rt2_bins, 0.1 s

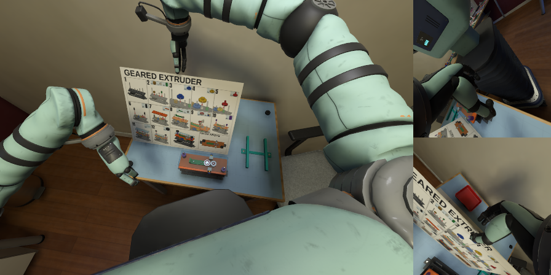R 562 -71 279, -46 20 -87, 80 -34 -50, 30, tips 12 18 104, 18 60 105, 3 61 105. L 288 134 193, -3 -2 -100, 89 46 -4, 34, tips 13 -7 93, 12 -72 94, 5 -37 62. Base. Head -17 55. Camera 125 -21 611, 44 -17 -88, -29 -96 4

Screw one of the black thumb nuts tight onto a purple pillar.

0 130 127 132 128 128 128 160 128 128 128 128 128 128 128 128 128 128 128 128 128 128 128 146 128 128 128 128 128 128 128 128 128 128 128 128 128 128
